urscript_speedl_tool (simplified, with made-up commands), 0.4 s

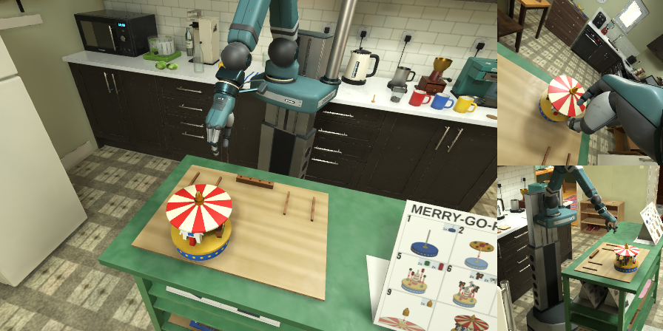R -56 388 593, 2 100 -1, -44 0 -90, 19, tips 15 23 124, 15 71 125, 6 43 74. Base. Camera 1543, 3 60 80, 100 -5 0

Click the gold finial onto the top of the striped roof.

speedl(in_tool([-0.001, -0.026, -0.001, 0.00, 0.00, 0.00]), a=5)
rq_move(205)
set_thumb([0.000, 0.000, 0.000])
set_index([0.000, 0.000, 0.000])
set_middle([0.000, 0.000, 0.000])
set_base([0.000, 0.000, 0.000])
